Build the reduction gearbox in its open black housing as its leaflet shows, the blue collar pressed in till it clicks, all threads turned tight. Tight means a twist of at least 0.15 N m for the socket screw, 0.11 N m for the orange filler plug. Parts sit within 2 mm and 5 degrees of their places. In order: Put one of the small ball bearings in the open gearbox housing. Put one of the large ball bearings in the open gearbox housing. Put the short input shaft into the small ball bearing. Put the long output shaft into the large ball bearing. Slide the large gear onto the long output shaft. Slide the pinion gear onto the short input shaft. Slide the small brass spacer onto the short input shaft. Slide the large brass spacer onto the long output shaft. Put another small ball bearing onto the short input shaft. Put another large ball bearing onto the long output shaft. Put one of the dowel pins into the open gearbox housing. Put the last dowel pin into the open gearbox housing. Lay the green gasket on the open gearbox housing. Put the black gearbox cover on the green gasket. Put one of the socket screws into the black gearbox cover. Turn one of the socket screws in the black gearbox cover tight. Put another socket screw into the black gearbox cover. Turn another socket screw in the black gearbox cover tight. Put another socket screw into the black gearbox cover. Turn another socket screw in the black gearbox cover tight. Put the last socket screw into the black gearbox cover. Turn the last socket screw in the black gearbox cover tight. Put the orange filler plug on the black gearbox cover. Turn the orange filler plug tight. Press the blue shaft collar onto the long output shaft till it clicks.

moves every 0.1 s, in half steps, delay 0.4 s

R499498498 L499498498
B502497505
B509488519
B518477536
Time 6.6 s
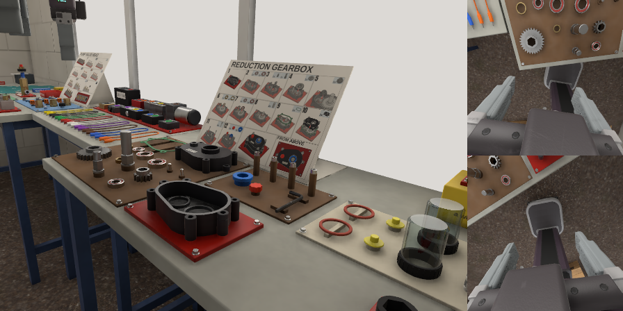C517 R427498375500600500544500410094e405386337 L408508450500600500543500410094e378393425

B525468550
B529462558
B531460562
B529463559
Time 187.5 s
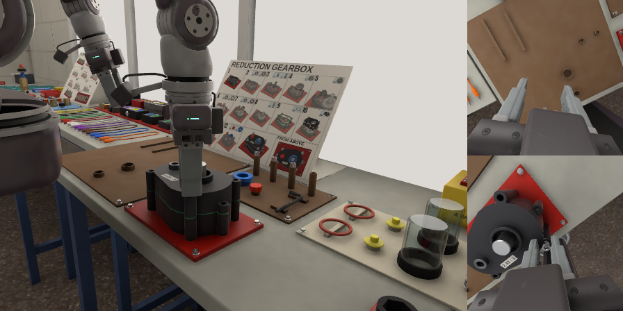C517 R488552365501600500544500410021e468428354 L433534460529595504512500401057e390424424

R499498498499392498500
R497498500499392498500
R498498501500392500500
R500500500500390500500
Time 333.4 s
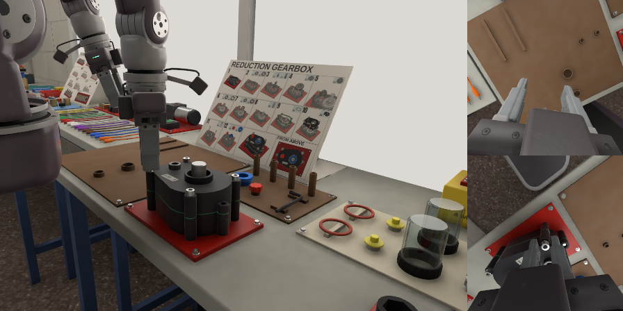C517 R468551389500600500445500584021e457428368 L433534460529595504512500401057e390424424

hold
hold
hold
R499500498500546500479
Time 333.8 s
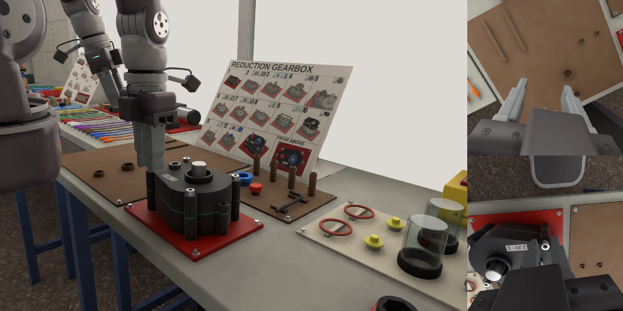C517 R468551389500600500423500564021e457428368 L433534460529595504512500401057e390424424

R499500498500592500500
R499498498500608500500
R499498498502610499500
R499498498502610499500
R499498498500608500500
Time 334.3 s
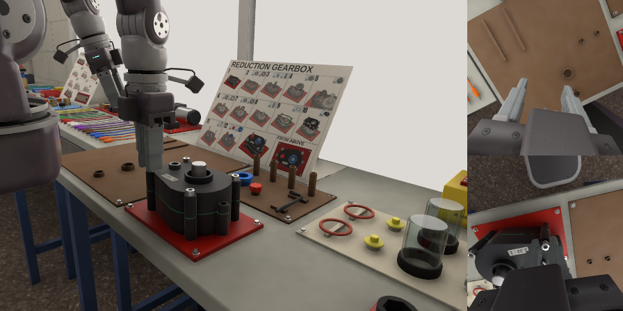C517 R468551389500600500449500586012e457428368 L433534460529595504512500401057e390424424

R499498498500610500500
R500498500500610500500
R500498500500610500500
R500498500500608500500
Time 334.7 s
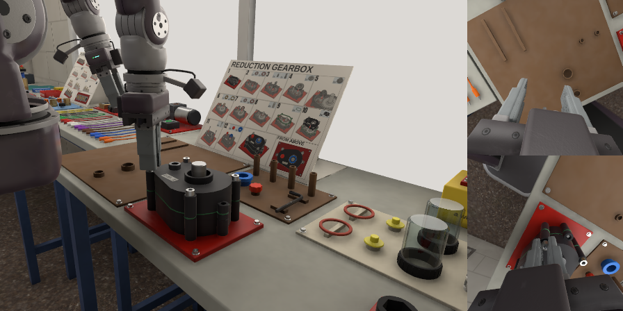C517 R468551389500600500530500595012e457428368 L433534460529595504512500401057e390424424

R500498500500608500500
R500498500502610499500
R500498500502610499500
R500498500500608500500
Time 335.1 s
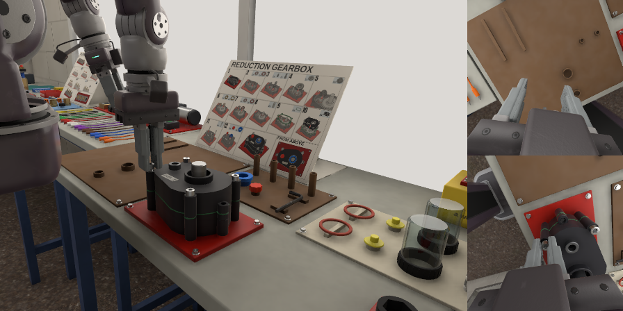C517 R468551389500600499591500542012e457428368 L433534460529595504512500401057e390424424

R500498500500608500500
R500498500502610499500
R500498500502610499500
R500498500502608499500
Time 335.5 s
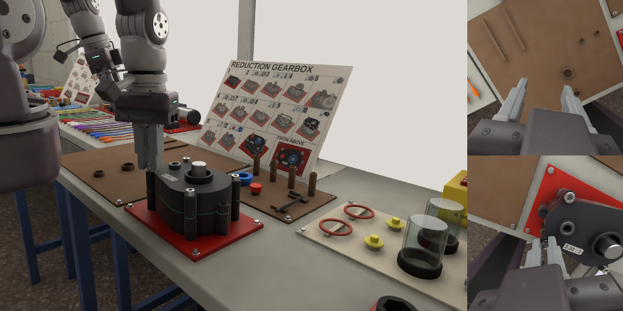C517 R468552389500600499592500461012e457428368 L433534460529595504512500401057e390424424

R500498500502608499500
R500498500500608500500
R500498500500610500500
R500498500502610499500
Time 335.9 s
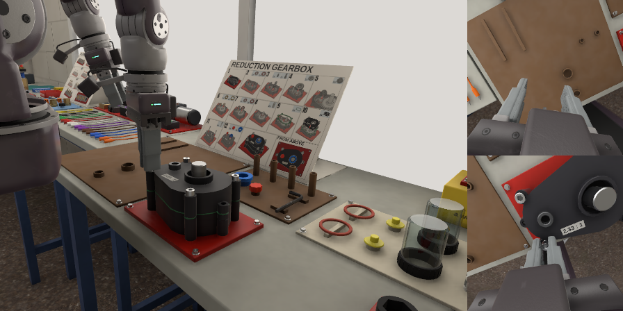C517 R468552389500600499532500405012e457428368 L433534460529595504512500401057e390424424

R500498500502608499500
R500498500502608499500
R500498500502610499500
R500498500502610499500
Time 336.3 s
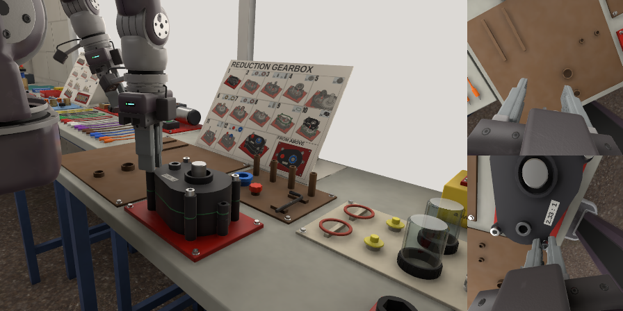C517 R468552389500600499452499413012e457428368 L433534460529595504512500401057e390424424

R500498500502608499500
R499498498499600498500
R499498498499562498500
hold
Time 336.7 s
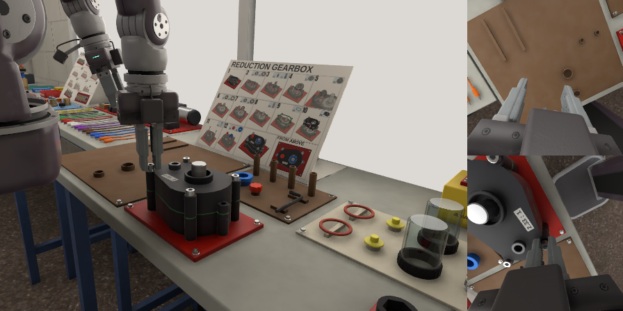C517 R468552389500600500402500478012e457428368 L433534460529595504512500401057e390424424

hold
R499498498500500500500
hold
hold
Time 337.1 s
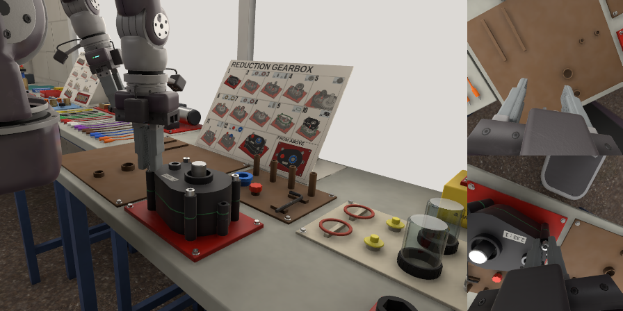C517 R468552389500600499403500526012e456428368 L433534460529595504512500401057e390424424

R499498498500454500510
R499498498500408500509
R499498498500392500500
R499500498500390500500
R499500498500390500500
R499498498500392500500
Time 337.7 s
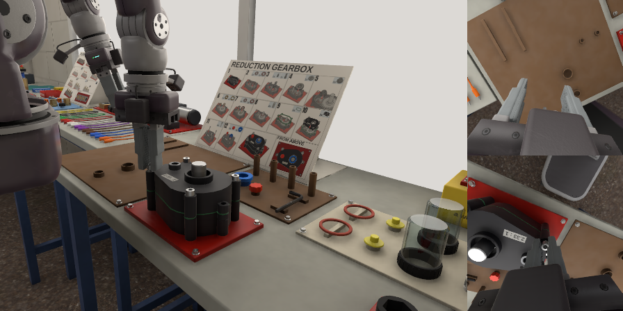C517 R468552389500600499400500502023e456428368 L433534460529595504512500401057e390424424

R499498498498390501500
R499500498498392501500
R502500499500392500500
R500498497500392500500
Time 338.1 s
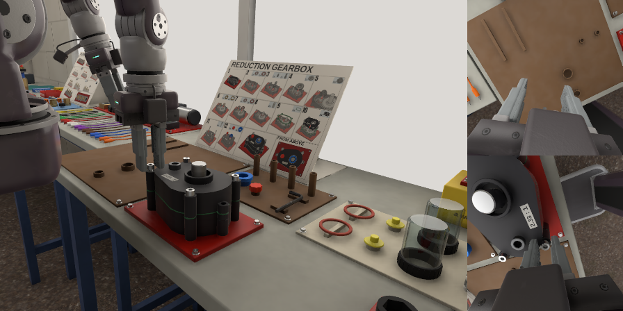C517 R468552389501600500432500427021e456428368 L433534460529595504512500401057e390424424

R499498498498390501500
R499500498498390501500
R499500498500392500500
R499498498500392500500
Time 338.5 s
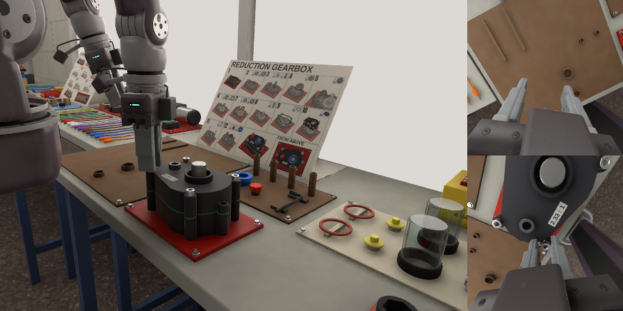C517 R468552389500600500508500400021e457428368 L433534460529595504512500401057e390424424

R500498500500390500500
R500498500500392500500
R499498498500390500500
R499500498500390500500
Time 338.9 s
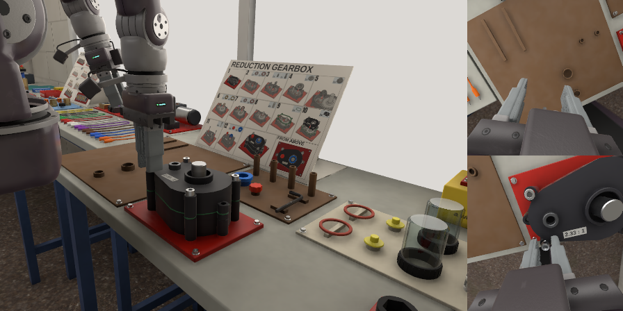C517 R468552389500600500579500439021e457428368 L433534460529595504512500401057e390424424

R500500497500392500500
R500498497500392500500
R499498498500390500500
R499500498499390498500
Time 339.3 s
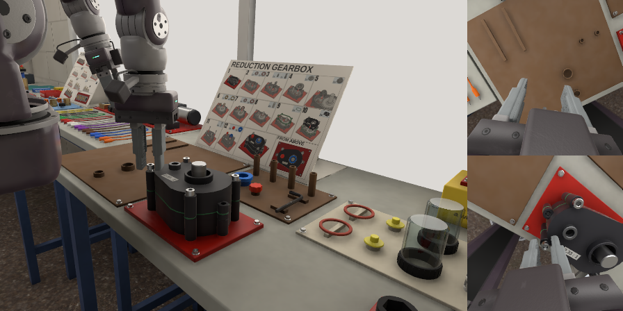C517 R468552389500600500598500519021e457428369 L433534460529595504512500401057e390424424

R499500498499390498500
R499498498498392501500
R499498498498392501500
R499498498500390500500
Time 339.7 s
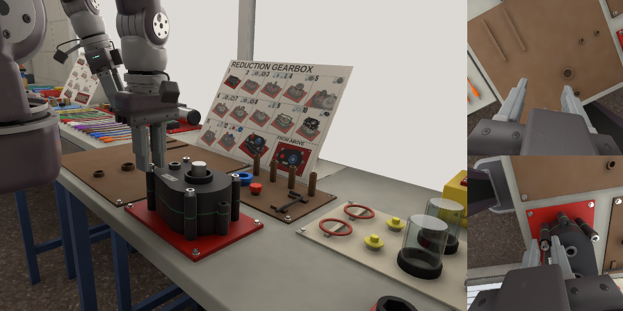C517 R468552389500600500552500585021e457428369 L433534460529595504512500401057e390424424

R499498498500390500500
R500500500500398500500
R500500500501438502500
hold
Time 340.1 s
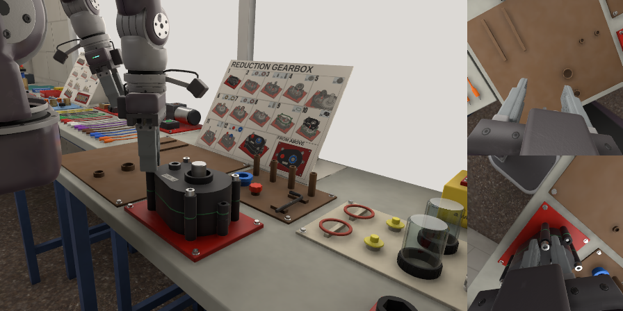C517 R468552389500600499472501596021e457428369 L433534460529595504512500401057e390424424

R500498497500498500500
hold
hold
R499498498502546499479
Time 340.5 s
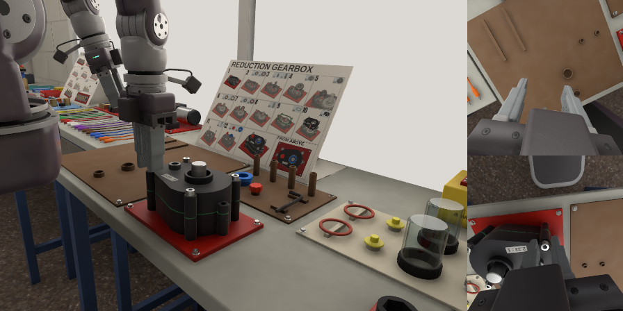C517 R468552389500600499423500564021e457428369 L433534460529595504512500401057e390424424

R499500498502594499500
R499500498500608500500
R499500498500608500500
R499500498500608500500
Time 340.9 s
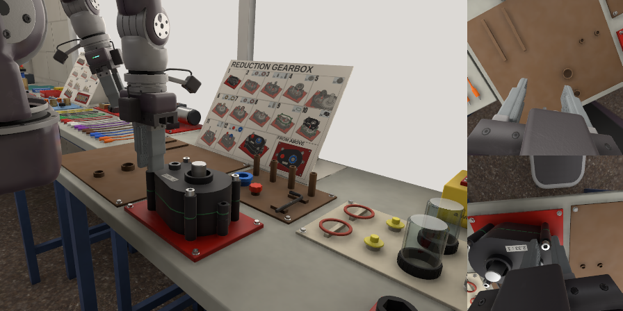C517 R468552389500600499426500567019e457428369 L433534460529595504512500401057e390424424

R499500498500610500500
R497498500500610500500
R497498500500608500500
R498498501502608499500
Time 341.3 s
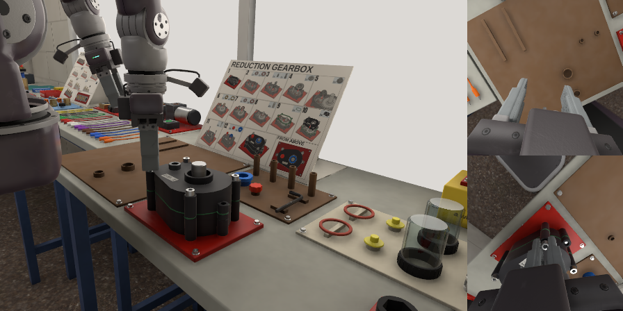C517 R468552389500600500499500600012e457428369 L433534460529595504512500401057e390424424

R498498501502608499500
R500498500502610499500
R500498500500608500500
R500498500500608500500
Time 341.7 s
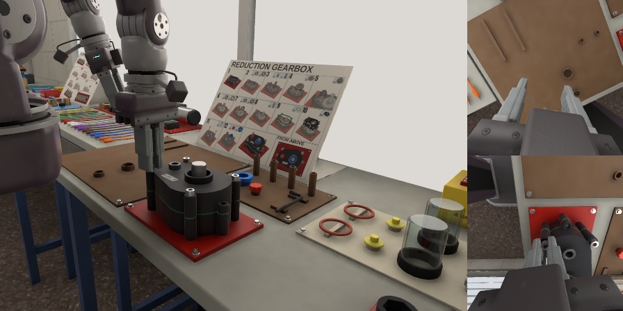C517 R468552389500600499573501568012e457428369 L433534460529595504512500401057e390424424

R500498500502610499500
R500498500502610499500
R500498500502610499500
R500498500502610499500
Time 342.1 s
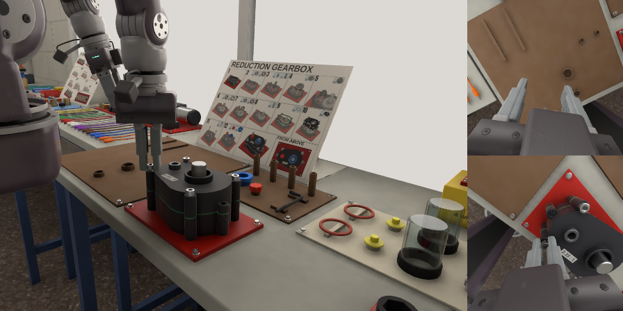C517 R468552389500600499600500492012e457428369 L433534460529595504512500401057e390424424

R500498500502608499500
R500498500502608499500
R500498500502608499500
R500498500500610500500
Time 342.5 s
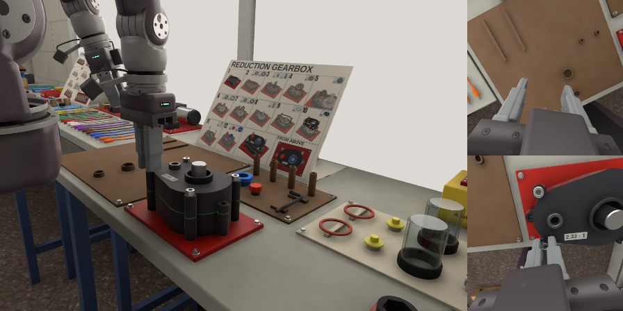C517 R468552389500600499560500420012e457428368 L433534460529595504512500401057e390424424

R502498499500608500500
R502498499502608499500
R502498499502610499500
R502498499502610499500
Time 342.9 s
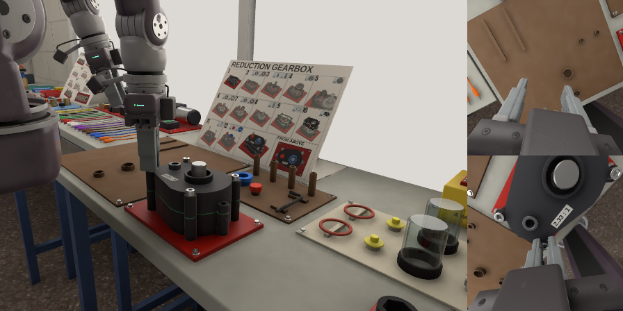C517 R468552389500600499481499402012e457428368 L433534460529595504512500401057e390424424

R500498497499610498500
R500498497499610498500
R500498497502600499500
R499498498502562499500
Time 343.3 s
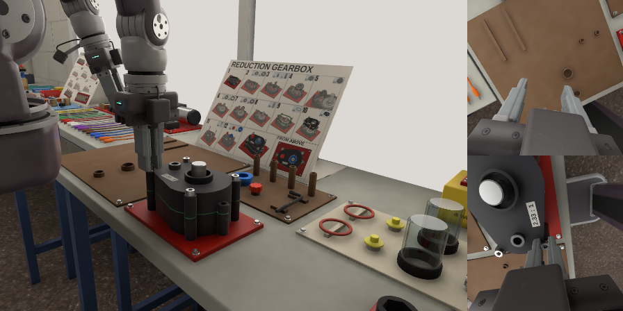C517 R468552389500600500415499448012e457428368 L433534460530595504512500401057e390424424

R499498498500522500500
hold
hold
R499498498500450500510
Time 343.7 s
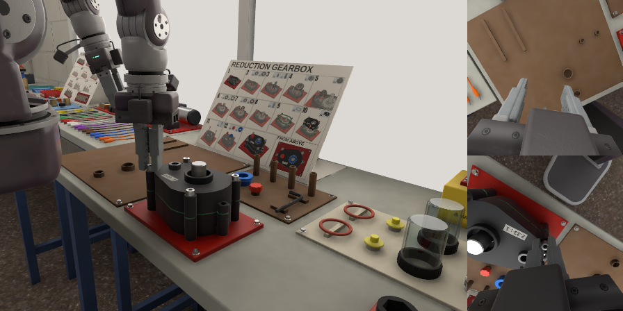C517 R468552389500600500402500521012e457428368 L433534460529595504512500401057e390424424

R499498498500400500500
R499498498500382500500
R499498498500382500500
R499498498500384500500
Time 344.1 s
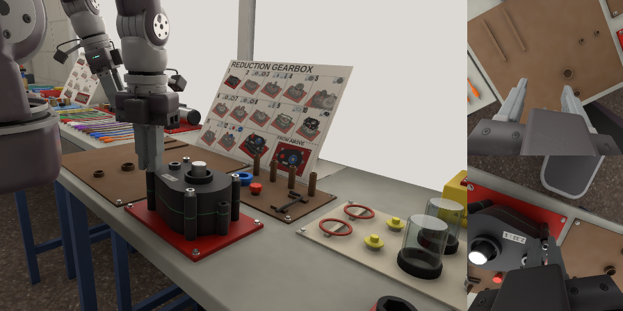C517 R468552389500600500402500521012e457428368 L433534460529595504512500401057e390424424

R500498497500384500500
R500498497500382500500
R499500498500382500500
R499500498500382500500
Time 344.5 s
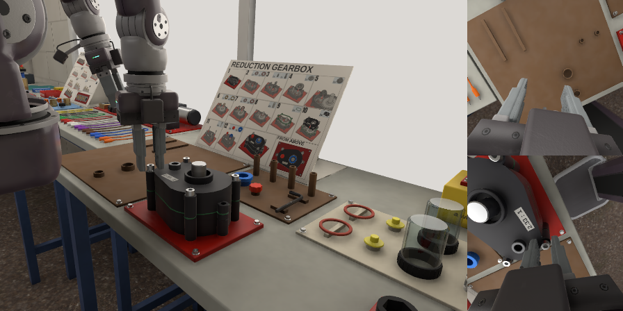C517 R468552389500600500422500438022e457428368 L433534460529595504512500401057e390424424

R499498498498384501500
R500498500500384500500
R500500500500384500500
R499500498499382498500
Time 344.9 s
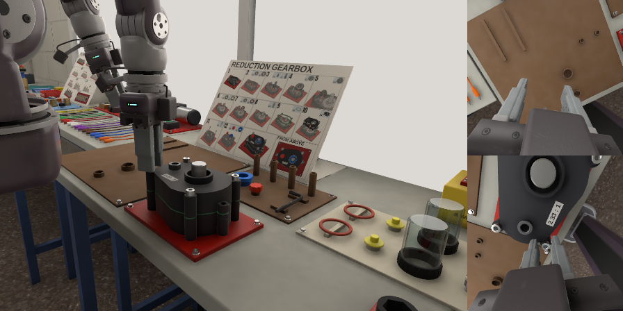C517 R468552389500600500501500400022e457428368 L433534460529595504512500401057e390424424

R499498498500382500500
R499498498500384500500
R500500497500384500500
R499500498500382500500
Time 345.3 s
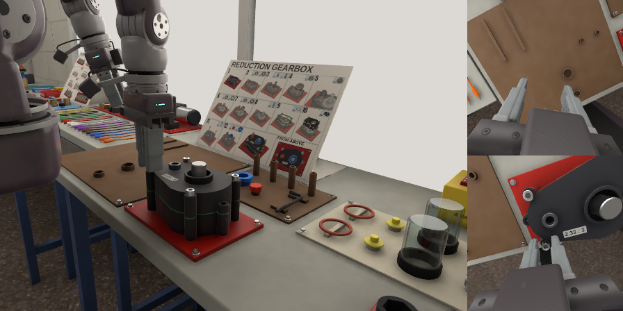C517 R468552389500600500578500438022e457428368 L433534460529595504512500401057e390424424

R499498498499382498500
R499498498499384498500
R499498498500382500500
R499498498500384500500
